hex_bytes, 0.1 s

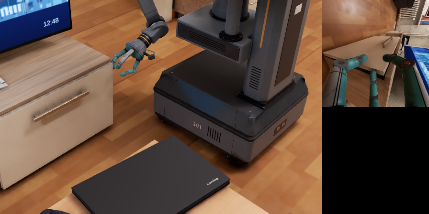R -142 1005 1638, -62 44 -65, -63 -78 6, 44, tips 0 -29 146, 25 14 147, -30 10 145. Camera 1327, 2 59 81, 100 -3 0

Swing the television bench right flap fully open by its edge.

8387D87FD800800800B11800800800800800800800800800
